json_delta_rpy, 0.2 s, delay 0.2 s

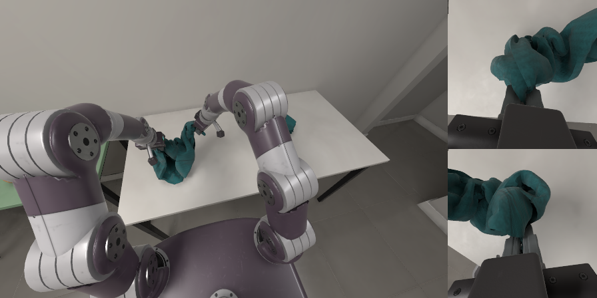R 561 -28 1083, 35 31 -88, 66 -75 1, 8. L 502 156 1084, 41 -3 -91, -7 -100 0, 11. Base. Camera 16 -17 1629, 60 -14 -79, -23 -97 0

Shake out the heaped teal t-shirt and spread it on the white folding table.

{"right": {"position": {"x": 2.5, "y": -11.5, "z": 38.5}, "rotation": {"roll": 1.4, "pitch": -2.2, "yaw": -5.2}, "grip": 0.04}, "left": {"position": {"x": 14.0, "y": -5.5, "z": 38.3}, "rotation": {"roll": -0.2, "pitch": -3.2, "yaw": -0.5}, "grip": 0.06}}
